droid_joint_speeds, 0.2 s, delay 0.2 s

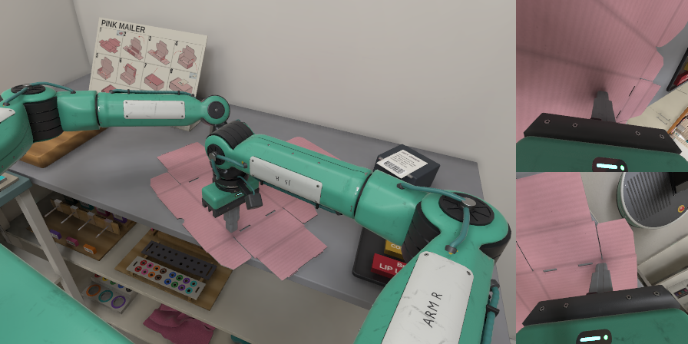R joints 88 10 -93 95 -92 87 14, 519 69 881, 0 -1 -100, -95 33 0, 0. L joints 82 37 -90 81 114 -71 30, 644 124 866, -16 -50 -85, -9 -85 52, 0. Torso joints 566. Base. Camera 99 -220 1423, 69 38 -61, 51 -86 4

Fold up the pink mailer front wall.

[-0.04, -0.40, -0.02, -0.12, -0.03, -0.01, 0.28, 1.00, 0.00, 0.00, 0.00, 0.00, 0.00, 0.00, 0.00, 1.00, 0.000, 0.000, 0.000, 0.00]
